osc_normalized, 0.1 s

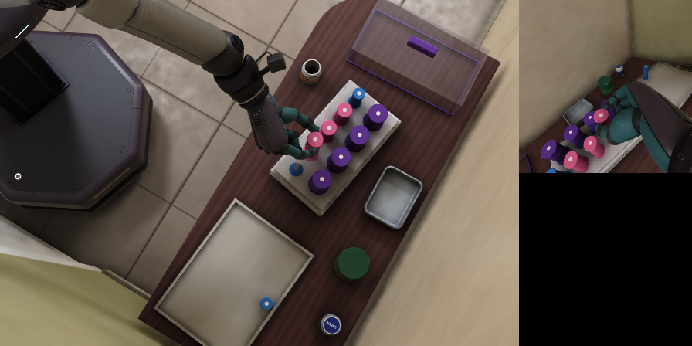R 636 355 168, 54 55 -64, 71 -71 -1, 12, tips 15 28 124, 15 66 125, 7 45 63, -10 42 56, -22 41 51. Base. Camera 785 86 1463, -13 12 -98, 67 75 0

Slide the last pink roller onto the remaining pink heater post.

[0.001, 0.001, -0.013, 0.000, 0.000, 0.000, 1.00, 0.000, 0.000, 0.000, 0.000, 0.000, 0.000, 0.000, 0.000, 0.000, 0.000, 0.000, 0.000, 0.000, 0.000, 0.000, 0.000, 0.000, 0.000]
